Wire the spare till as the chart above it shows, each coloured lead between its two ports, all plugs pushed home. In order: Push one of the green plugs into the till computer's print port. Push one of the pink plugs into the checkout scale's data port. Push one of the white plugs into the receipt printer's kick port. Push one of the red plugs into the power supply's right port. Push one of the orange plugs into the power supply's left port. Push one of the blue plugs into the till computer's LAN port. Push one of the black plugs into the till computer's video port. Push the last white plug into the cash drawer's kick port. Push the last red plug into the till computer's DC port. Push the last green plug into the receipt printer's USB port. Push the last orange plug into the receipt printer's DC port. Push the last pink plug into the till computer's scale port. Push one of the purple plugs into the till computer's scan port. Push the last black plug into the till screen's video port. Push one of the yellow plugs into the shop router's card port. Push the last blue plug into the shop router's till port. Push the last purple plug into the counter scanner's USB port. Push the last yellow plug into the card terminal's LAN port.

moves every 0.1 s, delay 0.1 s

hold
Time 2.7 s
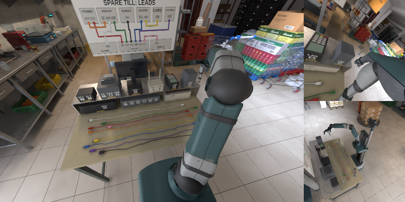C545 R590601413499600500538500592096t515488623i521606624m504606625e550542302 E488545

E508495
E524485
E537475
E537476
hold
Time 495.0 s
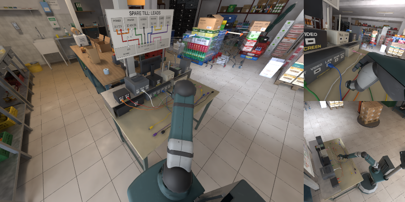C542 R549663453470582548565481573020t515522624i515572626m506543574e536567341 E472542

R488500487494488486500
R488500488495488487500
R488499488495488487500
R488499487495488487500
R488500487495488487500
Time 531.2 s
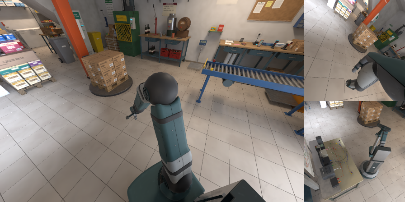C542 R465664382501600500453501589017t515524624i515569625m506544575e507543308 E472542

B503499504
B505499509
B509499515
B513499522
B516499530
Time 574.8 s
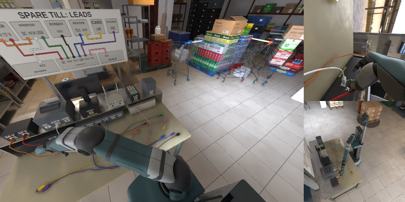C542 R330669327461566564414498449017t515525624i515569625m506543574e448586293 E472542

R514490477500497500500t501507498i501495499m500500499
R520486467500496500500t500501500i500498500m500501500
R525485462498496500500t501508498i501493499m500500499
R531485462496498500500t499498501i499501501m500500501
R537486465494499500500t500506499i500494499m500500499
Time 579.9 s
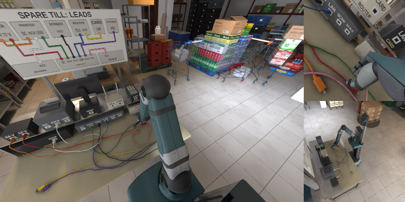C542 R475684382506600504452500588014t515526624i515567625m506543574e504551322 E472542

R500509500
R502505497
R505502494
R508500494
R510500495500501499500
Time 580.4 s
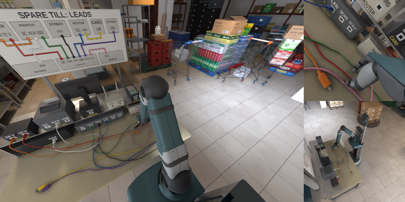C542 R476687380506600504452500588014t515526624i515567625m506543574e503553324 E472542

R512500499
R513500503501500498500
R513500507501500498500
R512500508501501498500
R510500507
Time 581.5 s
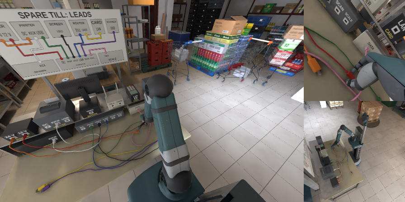C542 R485687383510599505454500589014t515526624i515567625m506543574e507553326 E472542

Rt500505500i500495500
hold
Rt500505500i500495500
Rt500504500i501494500
Rt500504500i501495500
Rt500504500i501494500
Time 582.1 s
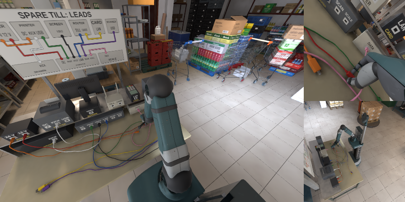C542 R485687383510599505454500589006t515532624i515562626m506543574e507553326 E472542

Rt500504500i501494500
Rt500502499i500496499
Rt500508498i501491497m500500498
Rt501513496i502486495m500500497
R500501500500499499500t501515496i502486495m500500497
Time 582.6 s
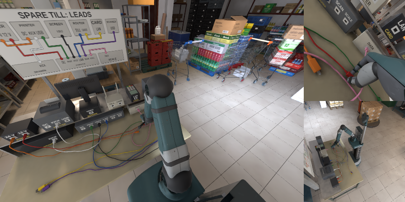C542 R485687383510599505454500589001t515534624i516557626m506543574e507553325 E472542

R500501500502494496500t501514496m500500497
R499501499505488493500m500500497
R498501498506486491500m500500497
R498501498506486491500m500500497
R498499499507486491500
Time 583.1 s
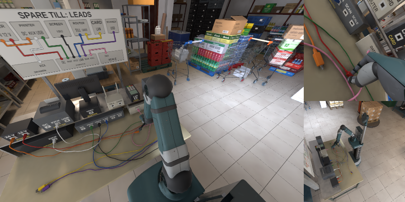C542 R485687383518598513442500581000t515535625i516556626m506544569e506553325 E472542

R498497501508486492500m500500497
R495496504508486492500
R493497506509486492500
R491498510510487492500m500500497
R490499512510487493500
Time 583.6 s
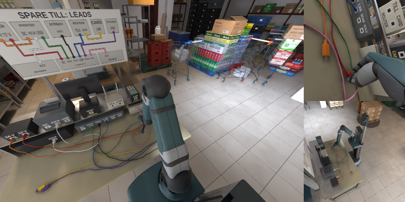C542 R483686385527591532423500564000t515535625i516556626m506544566e504553325 E472542

R488500514511488493500
R487501515512488493500m500501499
R487503516513488493500
R487504516514489494500
R489506513514490494500
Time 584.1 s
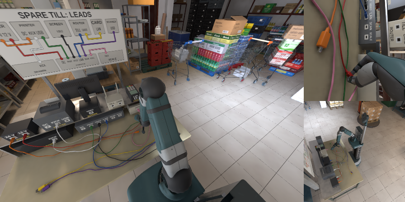C542 R477686394528578556411500545001t515535625i516556626m506545563e500558329 E472542

R491507509515491494500
R495508505515492495500
R498507501514494496500
R500504500509496497500
hold
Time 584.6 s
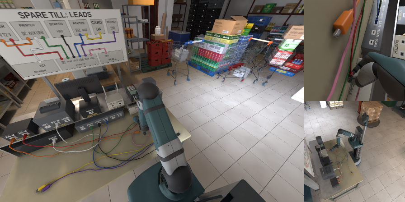C542 R474688399525557578405500531001t514535625i516556626m506545563e495568337 E472542

hold
hold
hold
Rt504519493i504481492
R500500500t505525490i505476489
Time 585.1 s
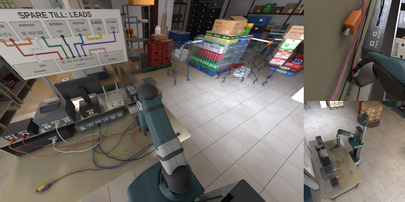C542 R474688399525554580404500529000t514536624i516556626m506545563e495569337 E472542

hold
Rt504524490i498476488
Rt507524490i503475488
hold
Rm499498503
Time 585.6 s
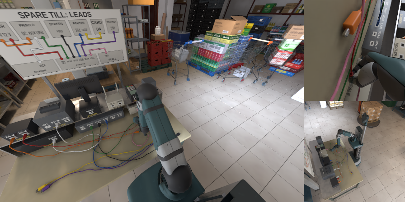C542 R474688399525554580404500529000t511536624i517556626m506545563e495569337 E472542

hold
Rm499498503
Rm500498503
Rm500497502
Rm500497502
Rm500497502
hold
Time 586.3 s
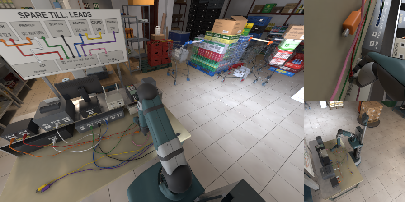C542 R474688399525554580404500529000t511536624i517556626m506539569e495569337 E472542

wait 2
R498499496
R495497491500498500500
R492494486500497500500
R489491482500496500500
R484487477500495500500
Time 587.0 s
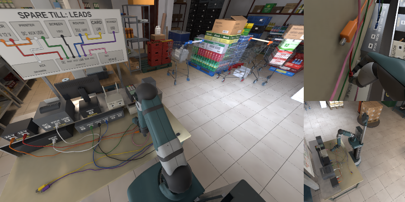C542 R472687395523555581404500527000t511536624i517556626m506538570e494568335 E472542

R480483472500493500500
R474478470500491500500
R470474469500490500500
R468472470500490501500
R468472472500490501500
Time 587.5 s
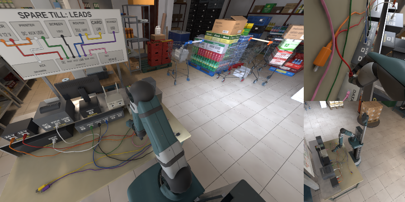C542 R460677381512554583401501514000t511536624i517556626m506538570e491558324 E472542

R472476477500491500500
R477482482500493500500
R487490489
hold
R498500499
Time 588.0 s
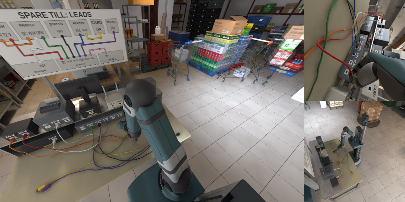C542 R447666371500554584400500500000t511536624i517556626m506538570e491549311 E472542

hold
R499500500500500500500
hold
hold
R492495490499498502500
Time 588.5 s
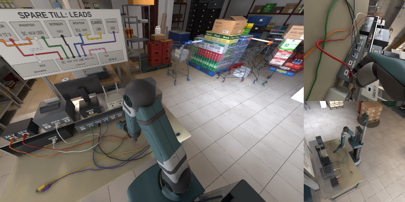C542 R446666370500554584400500500000t511536624i517556626m506538570e491549311 E472542

R482491480498496504500
R474487472497494505500
R469485467497493506500
R466484464496492507500
R463485464496491507500
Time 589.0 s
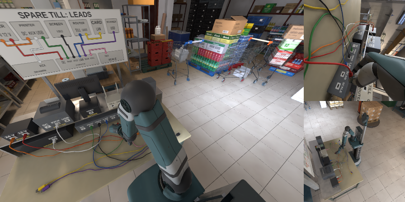C542 R434660358487557581401491491000t511536624i517556626m506538570e491546304 E472542

R460490465496491506500
R457496467496491505500
R454504471496491504500
R452510476497492503500
R452517481498493502500
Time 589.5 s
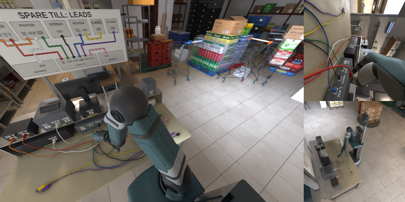C542 R412658342470561574404482477000t511536624i517556626m506538570e486546296 E472542

R452523485499493501500
R452526488500494500500
R452527491500494500500
R452526496501495499500
R453524502502495497500
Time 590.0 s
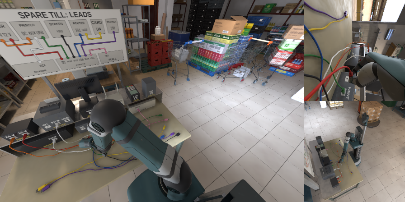C542 R387670337462561569408481467000t511536624i517555626m506538570e468559298 E472542

R461519510503497495500
R470512517503498494500
R480507518503499495500
R486505516503499496500
R490503513502500496500
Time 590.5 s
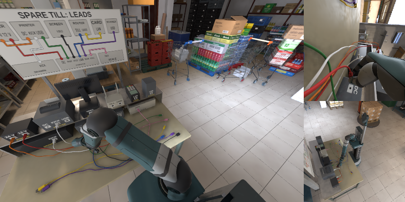C542 R370678344465561571408491462000t511536624i517555626m506538570e459571301 E472542

R493502509501500497500
R496501505
hold
hold
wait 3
R498498511499500492500
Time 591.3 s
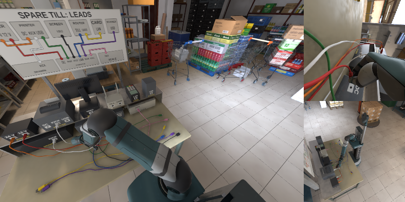C542 R368679347467561572408495462000t511536624i517555626m506538570e458573302 E472542

R496497520498500486500
R495497520499500488500
R495499515500500494500
R495499510
R496499507
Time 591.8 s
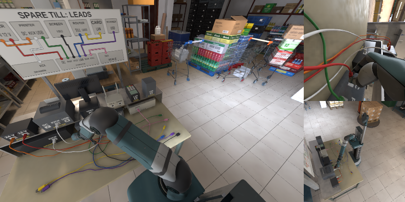C542 R366678354477566571408509462000t511536624i517555626m506538570e458574305 E472542

R498500505500500499500
R498500504
R498500503
R499500503
hold
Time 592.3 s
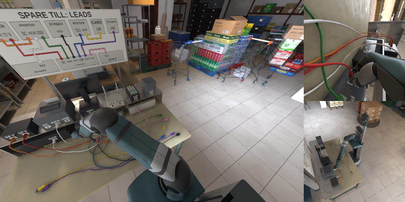C542 R364678357478566572408510463000t511536624i517555626m506538570e458575306 E472542

hold
R500500501500500500500
hold
R499500501
R499501504
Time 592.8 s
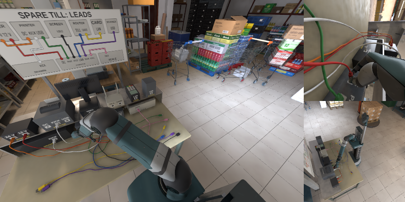C542 R364678358478566572408510463000t511536624i517555626m506538570e458575306 E472542

R498501506
R497500508500501500500
R497500510
R497501510
R497502510
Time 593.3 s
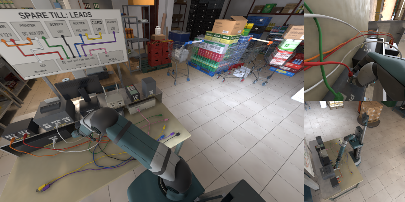C542 R364678360479566572408510463000t512536624i517555626m506538570e457576307 E472542

R496501510
R496499508
R497500508
hold
R499501508
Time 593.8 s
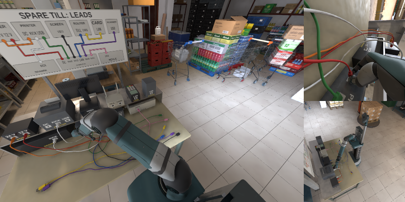C542 R363678361479566572407511464000t514536624i517556626m506538570e457577308 E472542

hold
R498501507
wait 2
R499501504501500500500
R500500501501499499500
R501500500
R502500499
